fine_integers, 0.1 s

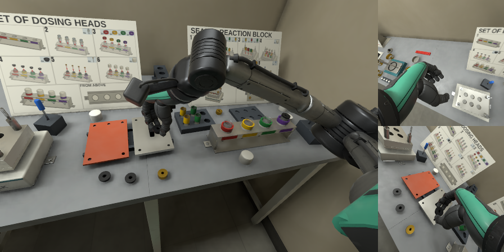R 467 -121 116, 0 0 -100, 95 30 0, 19, tips 15 29 124, 23 64 125, 6 64 125, -10 43 56, -22 42 50. L 616 380 337, -5 -36 -93, -84 -48 23, 44, tips 15 -17 124, 21 -76 125, 4 -76 125, -12 -76 122, -28 -78 110. Base. Head -26 30. Camera 182 -40 391, 64 -38 -67, -43 -90 10
46676,-12142,11558,18592,25314,6,1949,1464,2945,12405,2349,6378,12522,592,6411,12486,-1001,4298,5576,-2200,4199,5045,61569,38047,33681,24362,-13539,1886,4371,1497,-1733,12444,2115,-7611,12517,372,-7596,12524,-1245,-7631,12157,-2762,-7835,10959,0,0,0,-4524,5250

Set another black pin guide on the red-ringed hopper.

46119,-17754,11782,18610,25331,-84,436,1620,3968,12105,2261,5778,12319,591,5905,12289,-1013,4321,5567,-2163,4200,5035,61545,38050,33654,24371,-13538,1884,4363,1486,-1653,12462,2112,-7615,12514,369,-7601,12520,-1243,-7648,12160,-2756,-7853,10957,-2,-1,-1,-4519,5249
